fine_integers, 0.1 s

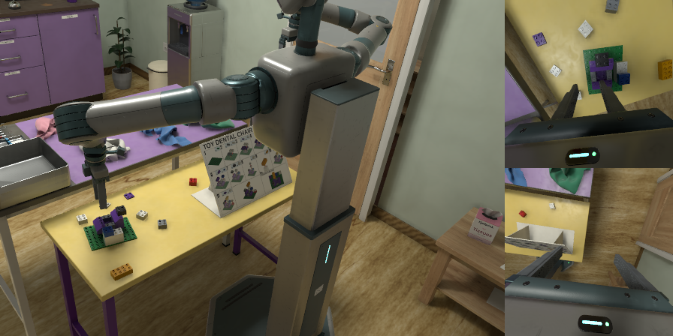R 444 -420 466, 0 0 -100, 0 -100 0, 128. L 484 480 115, -1 -1 -100, -97 22 1, 52. Base. Camera -763 1055 1134, 57 -62 -54, -69 -72 9
44418,-41993,46612,31407,-5,-29,12800,48388,48045,11522,19525,-24478,-9,5234,0,0,0

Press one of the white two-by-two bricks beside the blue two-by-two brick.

44451,-41974,46592,31401,-4,-21,12800,52686,51388,8318,19910,-24276,5,5234,6,3,-1
